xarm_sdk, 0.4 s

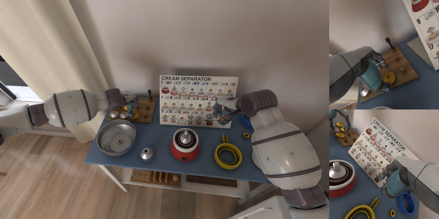R 586 -497 187, -1 0 -100, 99 16 -1, 26, tips 21 35 153, 34 82 154, 9 81 154. L 788 -42 81, 1 0 -100, -99 16 -1, 60, tips 21 -17 153, 34 -97 154, 9 -98 155. Base. Camera 147 -222 810, 65 -1 -76, -8 -99 -6
right.set_servo_cartesian([585.6, -496.6, 186.5, -179.7, 0.0, 99.1])
right.set_gripper_position(189)
right.move_thumb(21.0, 34.6, 153.3)
right.move_index(33.6, 81.5, 154.3)
right.move_middle(8.5, 81.4, 154.5)
left.set_servo_cartesian([787.7, -41.9, 81.0, -179.2, 0.0, -99.4])
left.set_gripper_position(427)
left.move_thumb(21.3, -17.4, 152.9)
left.move_index(33.8, -97.4, 154.4)
left.move_middle(8.5, -97.8, 154.9)
base.move(0.0, 0.0, 0.0)

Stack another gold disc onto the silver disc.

right.set_servo_cartesian([585.6, -497.1, 186.3, -179.7, 0.0, 99.1])
right.set_gripper_position(190)
right.move_thumb(21.2, 34.3, 152.6)
right.move_index(33.4, 82.2, 154.3)
right.move_middle(8.5, 82.0, 154.7)
left.set_servo_cartesian([791.8, -38.9, 73.0, -178.9, 0.0, -98.8])
left.set_gripper_position(423)
left.move_thumb(21.2, -17.2, 152.8)
left.move_index(33.8, -97.6, 154.4)
left.move_middle(8.5, -97.9, 154.9)
